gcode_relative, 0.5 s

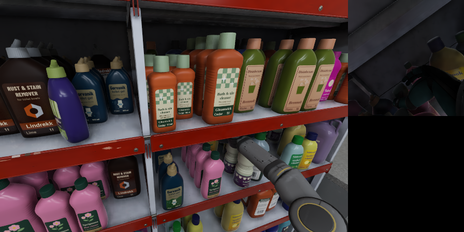R 655 -20 1246, 32 93 -18, 94 -34 -7, 41, tips 13 11 105, 20 64 105, 5 66 105. Base. Head -7 24. Camera 32 146 1593, 91 -12 -41, -13 -99 0

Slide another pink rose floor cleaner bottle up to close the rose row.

G91 G1 X2.0 Y-12.8 Z0.7 A-2.2 B0.3 C-3.5 S43.8
